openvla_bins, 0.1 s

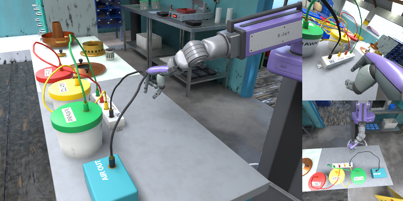R -4 -30 912, -25 85 46, -77 -47 44, 11, tips 15 26 122, 15 69 123, 6 36 87, -8 31 78, -18 32 71. Base. Camera 521, 0 -88 -47

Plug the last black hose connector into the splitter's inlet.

128 127 128 128 128 128 30 128 128 128 128 128 128 128 128 128 128 128 128 128 128 128 128 128 128
